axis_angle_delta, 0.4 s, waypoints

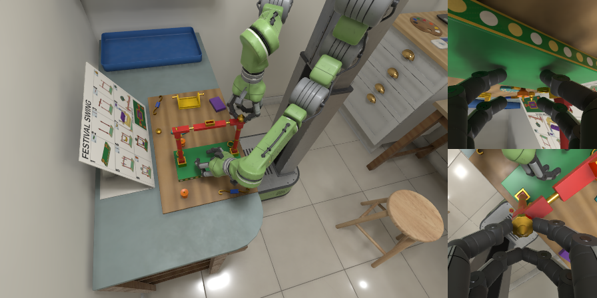R 343 218 259, 0 0 -100, 77 -64 0, 16, tips 18 -16 146, 18 17 147, -18 4 142, -18 -6 142. L 473 249 58, 37 -64 -67, 86 50 0, 36, tips 18 27 147, 18 -25 147, -18 -26 146, -18 26 146. Base. Camera 579 673 813, -21 -51 -84, -96 27 8

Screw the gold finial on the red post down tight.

right position: -0.2 0.3 -0.1; rotation: -0.01 0.00 -1.00 11.9; gripper: 0.1; thumb: 0.1 2.7 -1.4; index: 0.0 -3.9 -2.2; middle: 0.0 -2.5 -1.6; ring: 0.0 2.6 -1.6
left position: -0.1 -0.1 -0.7; rotation: 0.50 0.80 0.33 0.5; gripper: 3.9; thumb: 0.0 0.1 0.0; index: 0.0 -0.1 0.2; middle: 0.0 0.0 0.0; ring: 0.0 0.0 0.0
base: 0.0 0.0 0.0
